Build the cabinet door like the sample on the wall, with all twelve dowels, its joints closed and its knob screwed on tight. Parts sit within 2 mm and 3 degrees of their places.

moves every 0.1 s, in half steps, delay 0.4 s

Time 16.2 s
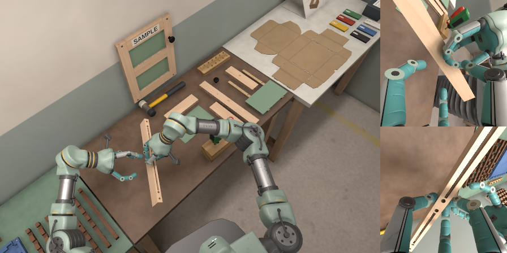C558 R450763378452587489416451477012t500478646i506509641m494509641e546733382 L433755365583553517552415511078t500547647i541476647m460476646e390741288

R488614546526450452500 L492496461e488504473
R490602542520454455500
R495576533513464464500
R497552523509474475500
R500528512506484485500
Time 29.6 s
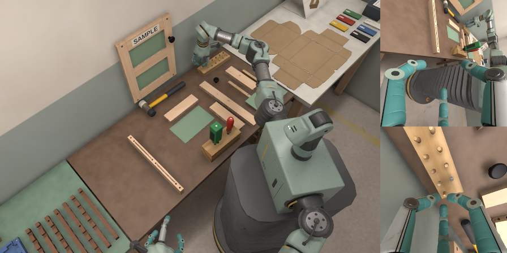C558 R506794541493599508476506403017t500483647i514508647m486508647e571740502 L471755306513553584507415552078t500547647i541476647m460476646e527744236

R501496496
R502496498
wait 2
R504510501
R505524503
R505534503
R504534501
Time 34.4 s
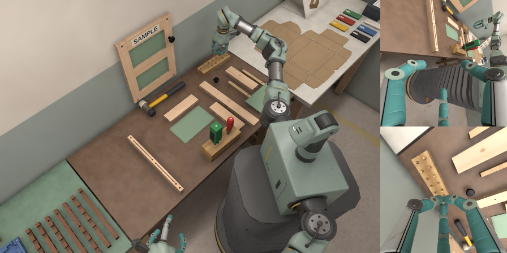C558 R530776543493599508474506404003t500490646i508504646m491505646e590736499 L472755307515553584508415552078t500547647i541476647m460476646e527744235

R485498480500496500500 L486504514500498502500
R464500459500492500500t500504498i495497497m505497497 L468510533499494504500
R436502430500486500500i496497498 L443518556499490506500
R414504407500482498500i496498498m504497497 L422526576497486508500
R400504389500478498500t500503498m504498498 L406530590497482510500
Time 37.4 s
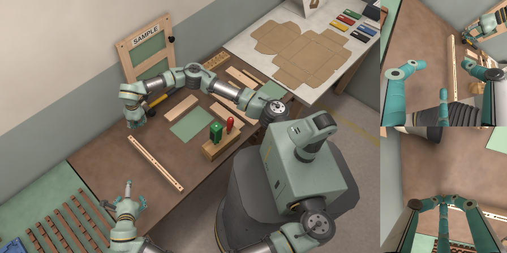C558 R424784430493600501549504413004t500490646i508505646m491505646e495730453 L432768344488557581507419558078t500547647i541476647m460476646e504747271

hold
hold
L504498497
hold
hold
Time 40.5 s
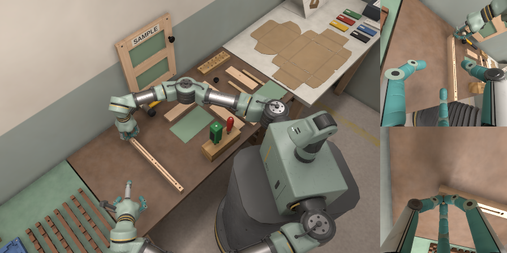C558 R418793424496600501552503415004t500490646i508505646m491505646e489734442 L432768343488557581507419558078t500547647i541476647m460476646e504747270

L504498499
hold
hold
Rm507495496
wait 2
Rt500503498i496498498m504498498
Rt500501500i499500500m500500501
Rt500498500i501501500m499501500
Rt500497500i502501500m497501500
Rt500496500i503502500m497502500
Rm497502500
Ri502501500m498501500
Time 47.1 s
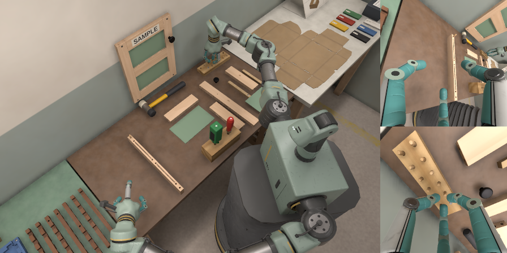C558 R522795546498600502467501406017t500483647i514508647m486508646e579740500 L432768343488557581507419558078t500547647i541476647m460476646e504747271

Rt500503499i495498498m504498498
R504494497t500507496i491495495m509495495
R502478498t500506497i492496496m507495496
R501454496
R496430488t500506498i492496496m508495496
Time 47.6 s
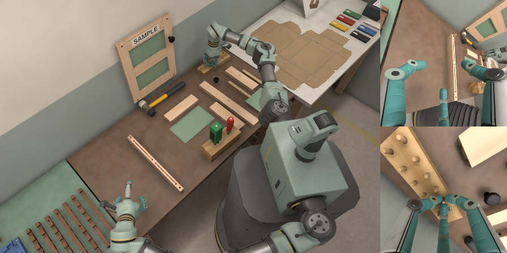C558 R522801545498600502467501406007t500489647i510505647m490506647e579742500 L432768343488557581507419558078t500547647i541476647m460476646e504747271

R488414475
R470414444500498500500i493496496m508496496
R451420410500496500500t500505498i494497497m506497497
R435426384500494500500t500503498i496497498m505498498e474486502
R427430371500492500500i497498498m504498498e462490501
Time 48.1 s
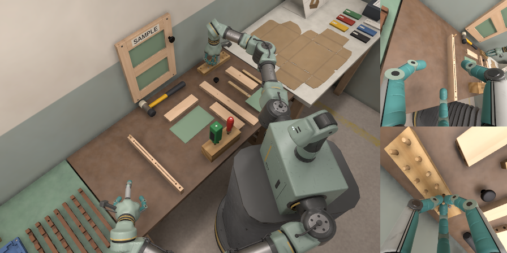C558 R522794544498600502467501406004t500490646i508504646m491505646e579740500 L432768344488557581507419558078t500547647i541476647m460476646e504747271

R420434364500492500500t500502499i498499499m503498499e448490501
R418440360500492500500t500501499m502499499e433488499
R412450361500492500500t500502499i497498498m503498498
R410460359500492498500m503498498
R404472360498492498500t500503499i496498498m504498498
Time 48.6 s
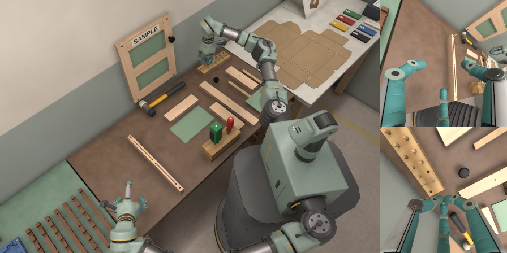C558 R510779526497600502470502405004t500490646i509505646m491506646e576737501 L432768343488557581507419558078t500547647i541476647m460476646e504747271

R402482360498492500500t500504499i495498498m505497498
R398492363498492500500t500505498i494497497m506497497
R396498365498492500500t500504498
R394504365500492500500t500503498i496498498m504497498
R391510368500492500500t500502499i497498499m503498499
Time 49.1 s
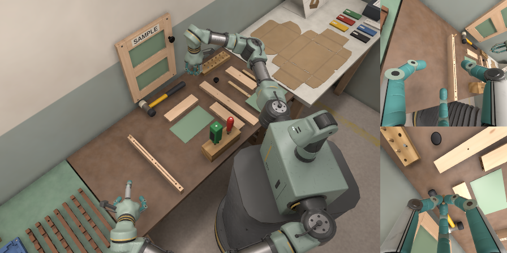C558 R492771498498600503475502403005t500490646i509505646m491506646e558733499 L432768343488557581507419558078t500547647i541476647m460476646e504747271

R391516370500492500500i498499499m502498499
R389520370498492500500t500502499
R389524372498492502500e372498419
R388528374498492502500t500501499m502499499e376504410
R388530376500492502500i498499499
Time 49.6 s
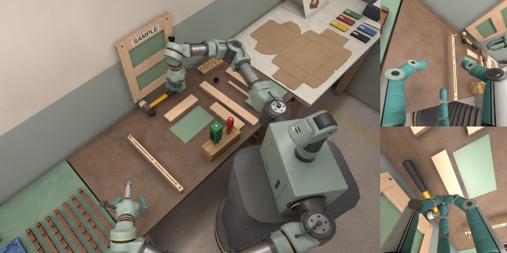C558 R468772470499600502481502402005t500490646i509505647m491506647e534731491 L432768343488557581507419558078t500547647i541476647m460476646e504747270

R388532376500494502500
R388534376500492502500t500503499i497498498m504498498
R388534376t500504499i496498498
R395532381500492500500m505497497
R404530392500492500500
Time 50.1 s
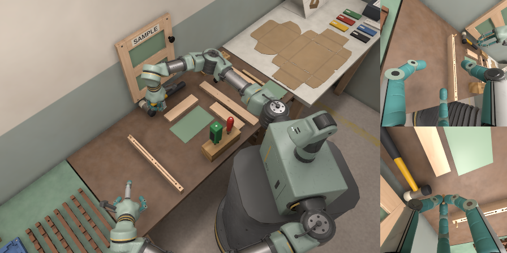C558 R448778447498600502486502401005t500489646i509505646m490506647e510731473 L432768343488557581507419558078t500547647i541476647m460476646e504747270

R430532421t500503499m504498498
R459534449t500502499i497499499m503499499
R483526476t500501499i498499499m502499499
Ri499499499
R500504498m501499499
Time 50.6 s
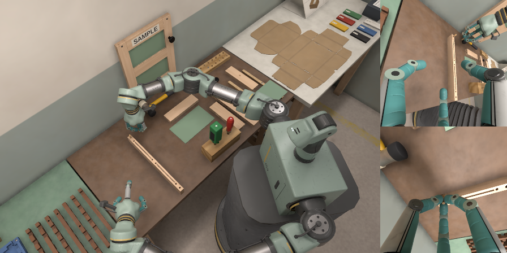C558 R426785424499600501491501400004t500490647i509505646m491505646e492733447 L432768343488557581507419558078t500547647i541476647m460476646e504747270

hold
Rt500502499i497499499m503498499
Rt500504499i495498498m505497498
Rt500504498i494497497m506496497
Rm505497497
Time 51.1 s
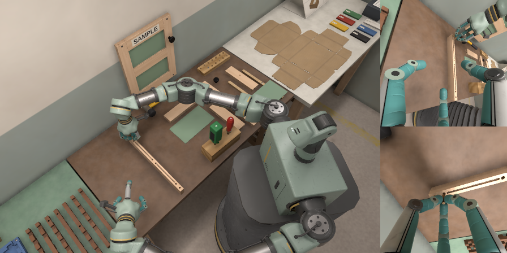C558 R422789420499600502492501400005t500490646i509505646m490506646e490735443 L432768343488557581507419558078t500547647i541476647m460476646e504747270

Rt500503498i497498498m504498497
Rt500502499i498499499m503498498
Ri497499499
Rt500503499i495498498m505497498
Rt500504498i494497497m505497497
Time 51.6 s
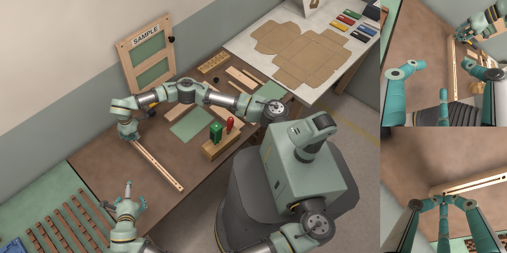C558 R422789420498600502492501400004t500490646i508504646m491505646e490736443 L432768343488557581507419558078t500547647i541476647m460476646e504747270

Ri495497497
Ri496498498m505497498
Rt500503499m504497498
hold
hold
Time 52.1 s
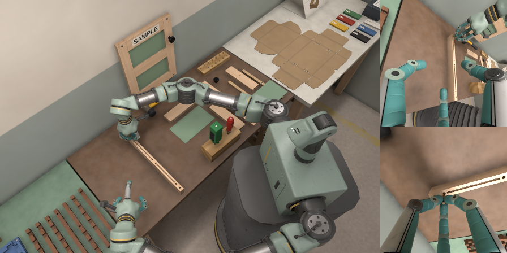C558 R422789420498600502492501400004t500490646i508505646m491505646e490735443 L432768343488557581507419558078t500547647i541476647m460476646e504747270

Rm504498498
R506496499t500502499i497499499
Ri498499499m503498498
Rm502499499
Rt500501499i498499499
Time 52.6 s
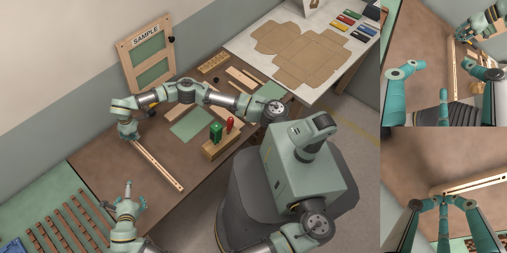C558 R422789420498600502492501400004t500490647i508505646m491505646e490735443 L432768343488557581507419558078t500547647i541476647m460476646e504747270

hold
hold
R504504497498500500500t500503499i497498498m504498498
R504508497t500504499i496498498m505497498
R506514497t500504498i495498497m505497497
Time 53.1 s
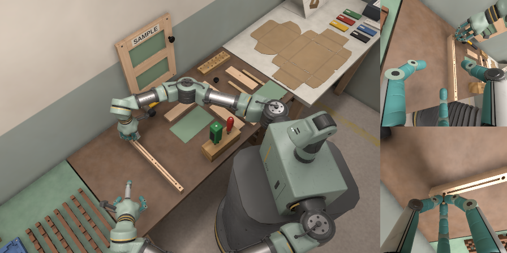C558 R422789420498600502492501400005t500489646i509505646m490506646e490735444 L432768343488557581507419558078t500547647i541476647m460476646e504747270

R504516499i496498498
R504516499t500503499m504498498
R504514499t500502499i497498499m503498498
R504508497t500503499i496498498m505497498
Rm504497498
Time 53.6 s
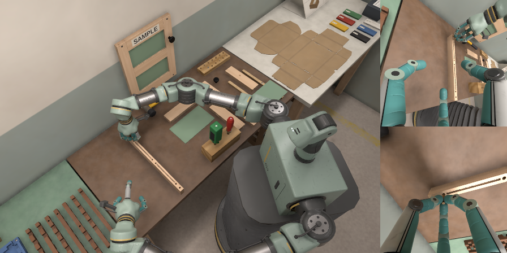C558 R422791420499600501492500400004t500490646i508505646m491505646e490737444 L432768343488557581507419558078t500547647i541476647m460476646e504747270

hold
R504502499i497499498m503498498
Rt500503499i497499499
hold
hold
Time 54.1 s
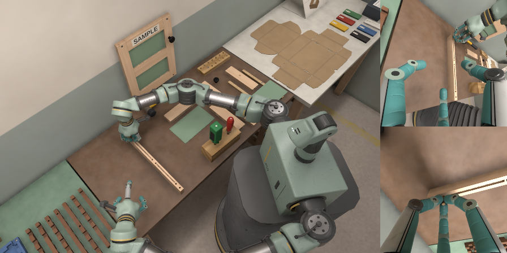C558 R422793420498600501492500400004t500490646i508504646m491505646e490738444 L432768343488557581507419558078t500547647i541476647m460476646e504747270

Rt500502499i498499499m502499499
Rt500500499i500500499m500500501
Rt500498500i501501500m499501500
Rt500497500i502501500m497501500
Rt500496500i504502500m497502499
Rt500496500m497502500
Rt500497500i503502500m498501500
Rt500498500
R504484497
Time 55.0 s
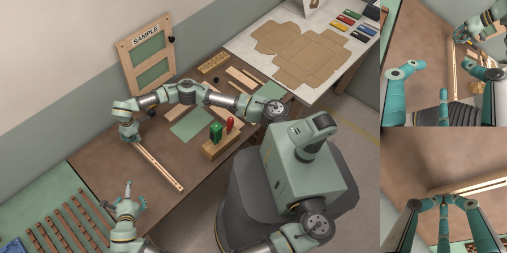C558 R422794420499600501492500400008t500488646i510506646m489506646e490738444 L432768343488557581507419558078t500547647i541476647m460476646e504747270

R504462497i501501500m499500500
R511442505
R520428515500502500500
R542434541
R568446567500504500500
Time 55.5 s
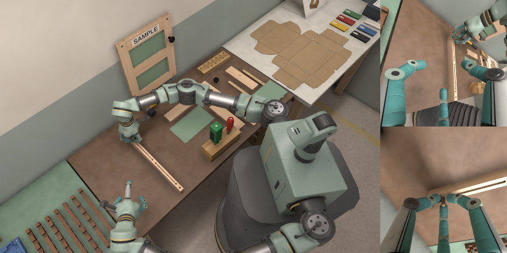C558 R422793420499600501492500400015t500484646i513508646m487508646e490737444 L432768343488557581507419558078t500547647i541476647m460476646e504747270

R592462594500506502500
R608470610502508502500
R615472617502508502500
R618474619502508500500
R616476621502508500500
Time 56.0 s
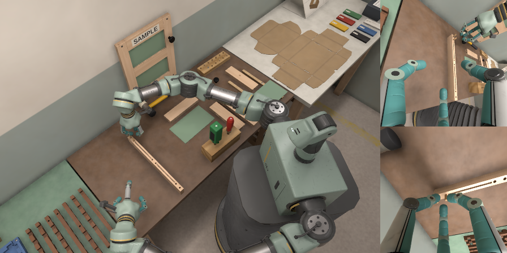C558 R431781429498600501490501400016t500484646i514508646m486508646e497732457 L432768343488557581507419558078t500547647i541476647m460476646e504747270

R614482623502508500500
R610486626502508502500
R609488628502506502500
R607492630502508502500
R605494631
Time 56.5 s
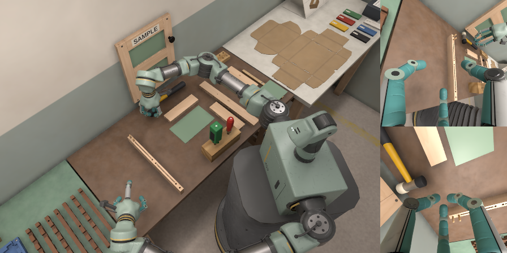C558 R451777451497600502485502401016t500484646i514508646m486508646e518731481 L432768343488557581507419558078t500547647i541476647m460476646e504747270

R603496633502508502500
R601498633502508502500
R599502634502508502500
R599506634502508502500
R598514636502508502500
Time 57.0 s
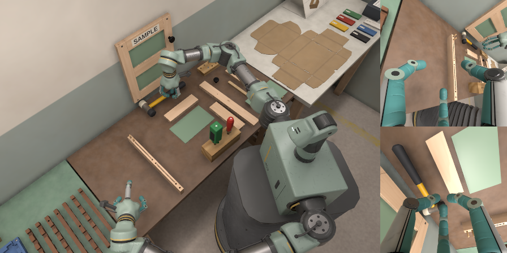C558 R471776477495600503480502402016t500484646i514508646m486508646e543732495 L432768343488557581507419558078t500547647i541476647m460476646e504747270

R594522638502508502500
R590530637502508502500
R588538637502508502500
R586544635504508501500
R584550638504508501500
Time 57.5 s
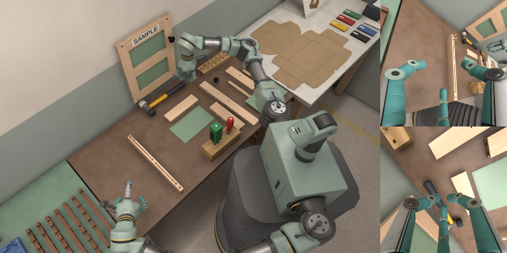C558 R490777504494600504475503403016t500484646i514508646m486508646e565735500 L432768343488557581507419558078t500547647i541476647m460476646e504747270

R579550632504506501500
R574548625503506504500
R563540606503506504500
R550530580
R533518552
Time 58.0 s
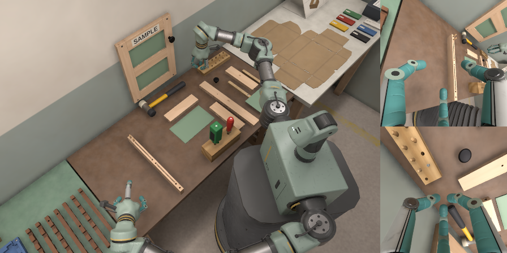C558 R507786532494600506470504405016t500484646i514508646m486508646e576736501 L432768343488557581507419558078t500547647i541476647m460476646e504747271

hold
hold
R504498501
hold
hold
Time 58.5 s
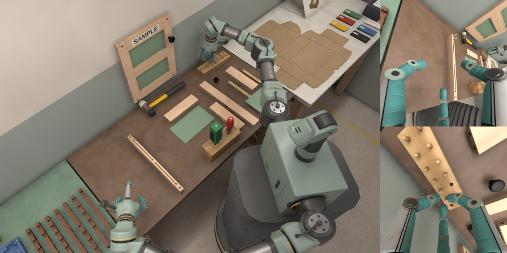C558 R517794550492599507467504406016t500484646i514508646m486508646e576736501 L432768343488557581507419558078t500547647i541476647m460476646e504747271

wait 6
R500496498
hold
hold
hold
hold
R502512500e492510499 Le497500508
R502526500502502498500e488516500
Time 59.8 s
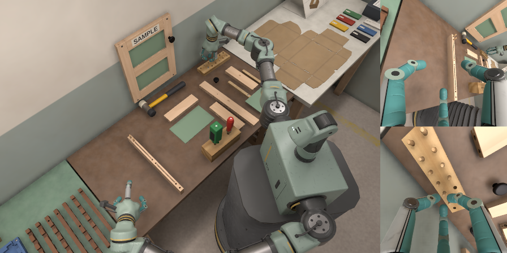C558 R517794551492599507467504406016t500484646i514508646m486508646e576736501 L432768343488557581507419558078t500547647i541476647m460476646e504747271

R502534500e490514499
R502534500t500504500i497498500m502499500
R502522498500500500500m503498500
Rt500505500i497498500
Ri497498500m503498500
R504498497t500502499i498499499m502499499
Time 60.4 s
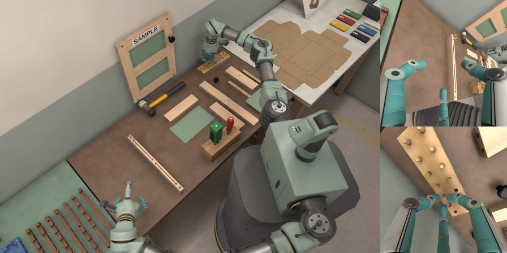C558 R517799551493599508466505406016t500484646i514508646m486508646e575738501 L432768343488557581507419558078t500547647i541476647m460476646e504747271

Rt500507496i491495495m509495495
Rt500501500i499499500m501500500
Rt500505498i494496497m506497497
Rt500510495i487493492m512493493
Rt500513493i483491489m516491490
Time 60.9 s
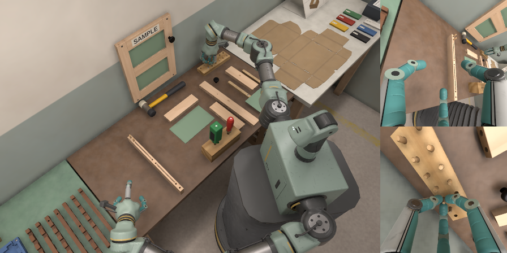C558 R517801551493599508466505406005t500490645i509505645m490505645e575739501 L432768343488557581507419558078t500547647i541476647m460476646e504747271

R502492498t500511494i485492491m514492491
R502476498t500509495i487493492m513493492
R502454498i488493493m512493493
R498432488500498500500t500508496i488494493m511494493
R490422475500496500500i489494493
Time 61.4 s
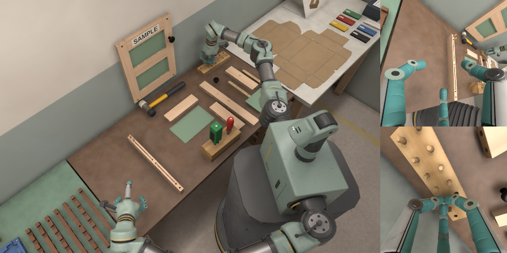C558 R517801551493599508466505406002t500492645i508505645m491505645e575739501 L432768343488557581507419558078t500547647i541476647m460476646e504747271

R476430445500486500500m511494494
R462444414500476498500i489494494
R449456382500466498500t500507496m510495494
R440462361499460496500i490495494e490496501
R435464350499458496500e476498501
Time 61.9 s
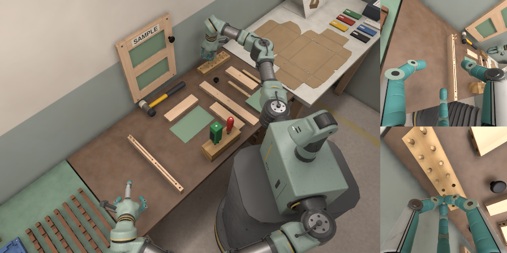C558 R516790548493599508469505405003t500491645i508505645m491505645e576736501 L432768343488557581507419558078t500547647i541476647m460476646e504747271

R432464344499456496500e462500499
R430466344498456498500m509495495
R429470342498456498500
R431478342498456498500
R431484340498456498500
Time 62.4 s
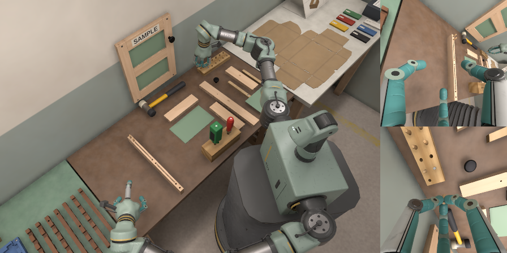C558 R504782522494600506494506400003t500491645i508505645m491505645e575735501 L432768343488557581507419558078t500547647i541476647m460476646e504747271

R431488340498456498500
R429492340498456498500
R429494340498456498500
R431496342498456498500e380494464
R431498340498456500500e377492457
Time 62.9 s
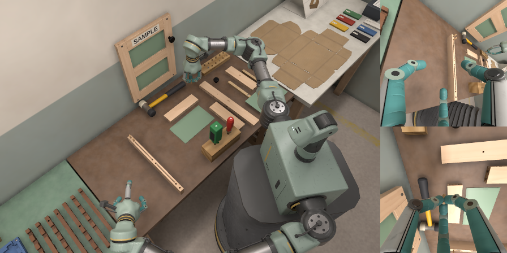C558 R489778491494600503524505403003t500491645i508505645m491505645e562734500 L432768343488557581507419558078t500547647i541476647m460476646e504748271

R431500340498456500500
R429502340498456500500
R429504342500456500500
R429508342498456500500
R431512342498456500500
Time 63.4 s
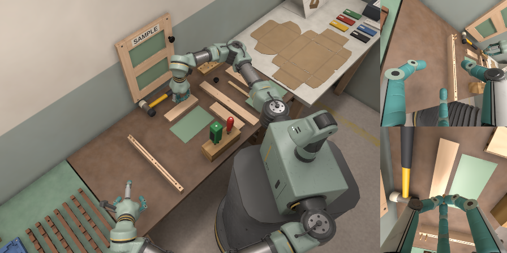C558 R473778456494600500554504416003t500491645i508505645m491505645e539733493 L432768343488557581507419558078t500547647i541476647m460476646e504747271

R431516342498456500500
R431518342498456502500
R432520344498458502500
R435522350498458502500
R446520370498464502500
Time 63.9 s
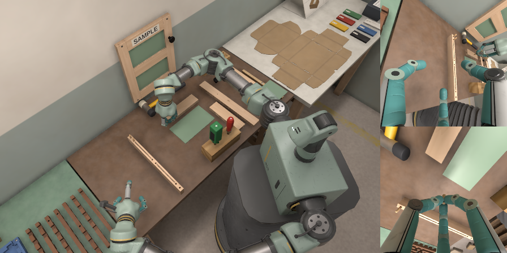C558 R460781428495600498575503434003t500491645i508505645m491505645e514733477 L432768343488557581507419558078t500547647i541476647m460476646e504747271

R457518397498470502500
R472522429498480502500
R484528456
R493522477
hold
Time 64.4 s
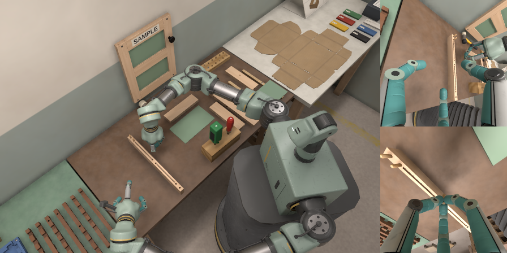C558 R447786399495600496591503458003t500491645i508505645m491505645e496734456 L432768343488557581507419558078t500547647i541476647m460476646e504747271

hold
hold
R502498500m510495494
hold
hold
